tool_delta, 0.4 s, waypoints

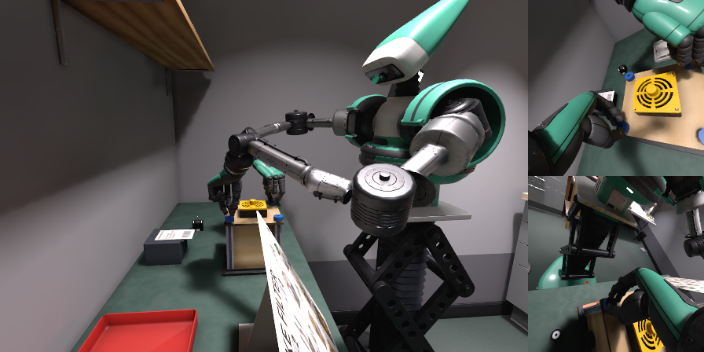R 32 265 905, 0 100 1, 81 1 -59, 8, tips 17 34 124, 23 58 125, 7 57 123, -10 40 66, -21 39 60. L -96 257 754, 1 100 -1, 62 -1 -78, 8, tips 15 -35 124, 24 -58 126, 7 -58 125, -10 -40 66, -21 -39 59. Base. Camera 450, 0 21 98, 100 0 0

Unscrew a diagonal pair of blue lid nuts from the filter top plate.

R499499506499501394492t500516495i499494498m499496499r500500495l501501496 L499498500501500605501t500500501i500500500m500499501r500499500l500500500 B500500500
